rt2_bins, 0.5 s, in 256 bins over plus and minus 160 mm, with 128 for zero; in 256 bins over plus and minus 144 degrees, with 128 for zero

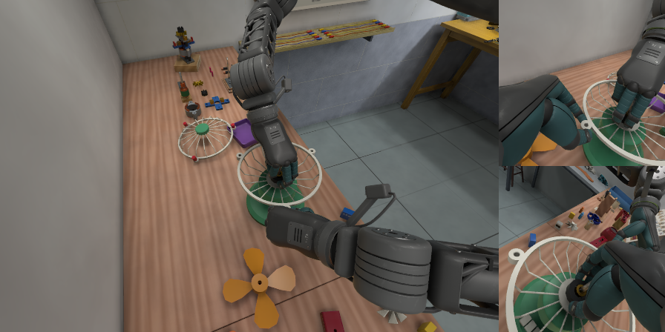R 393 -1 130, 0 0 -100, -11 99 0, 33, tips 16 23 124, 24 70 125, 6 70 125, -10 41 58. L 425 103 146, -29 -57 -77, -89 45 0, 4, tips 15 -33 124, 16 -59 126, 7 -44 63, -10 -43 56. Base. Camera 568 296 560, -21 -61 -76, -94 34 -1

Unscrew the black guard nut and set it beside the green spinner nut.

0 128 128 128 128 128 181 207 128 128 128 128 128 128 128 128 128 128 130 126 128 128 128 128 128 128 255 128 129 128 128 128 128 128 128 128 128 128 128 128 128 128
